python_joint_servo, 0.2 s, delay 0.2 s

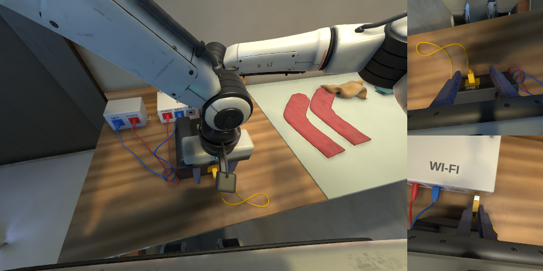R joints 104 17 -108 88 -94 68 65, 563 -39 44, 33 5 -94, 14 -99 0, 14. L joints 137 -6 -121 111 130 -49 95, 309 -42 54, 5 0 -100, -11 99 0, 70. Torso joints 259. Base. Head -4 50. Camera 147 -6 423, 64 -5 -77, -7 -100 0
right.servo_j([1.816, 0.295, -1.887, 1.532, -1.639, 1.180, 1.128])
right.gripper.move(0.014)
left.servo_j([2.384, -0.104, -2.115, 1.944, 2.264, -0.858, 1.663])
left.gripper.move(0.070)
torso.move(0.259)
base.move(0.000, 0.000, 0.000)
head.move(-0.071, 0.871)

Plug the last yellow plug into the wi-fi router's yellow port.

right.servo_j([1.804, 0.271, -1.882, 1.466, -1.634, 1.177, 1.089])
right.gripper.move(0.000)
left.servo_j([2.383, -0.103, -2.116, 1.943, 2.264, -0.858, 1.661])
